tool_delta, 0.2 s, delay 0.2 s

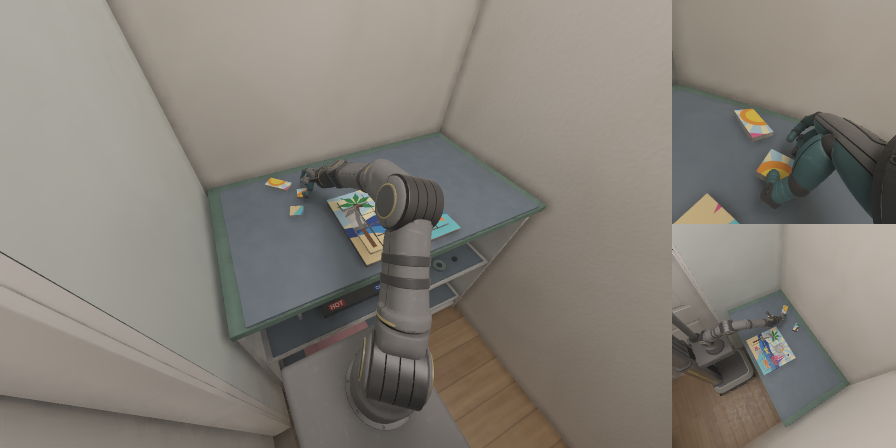R -118 547 657, -53 85 2, -20 -15 97, 29, tips 13 10 91, 13 68 91, 6 36 62. Base. Camera 584, 0 74 67, 100 0 0

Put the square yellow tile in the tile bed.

R491497515502499500501t500500500i500499500m500500499
